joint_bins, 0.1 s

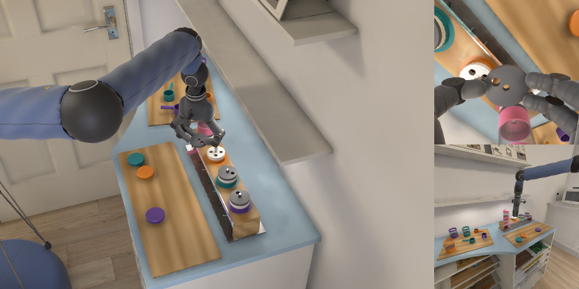R joints 113 47 -117 100 -73 14 13, 797 -331 150, 4 7 -100, -64 77 3, 46, tips 0 -36 160, 15 32 160, -15 32 160. Torso joints 640. Camera 363 -1403 1152, 31 68 -66, 90 -43 -1

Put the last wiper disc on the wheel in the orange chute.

127 126 127 121 129 130 120 52 128 128 128 128 128 128 128 127 128 128
